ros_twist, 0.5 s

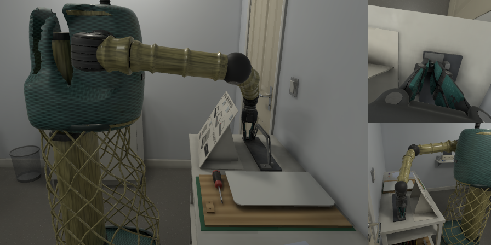R 700 278 30, 0 0 -100, 100 -5 0, 15. Base. Camera 514 -1235 568, -10 95 -30, 99 11 1

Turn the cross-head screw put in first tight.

twist: {linear: {x: -0.019, y: 0.007, z: -0.001}, angular: {x: 0.00, y: -0.01, z: -1.32}}
gripper: {position: 0.000}
cmd_vel: {linear: {x: 0.000, y: 0.000}, angular: {z: 0.000}}
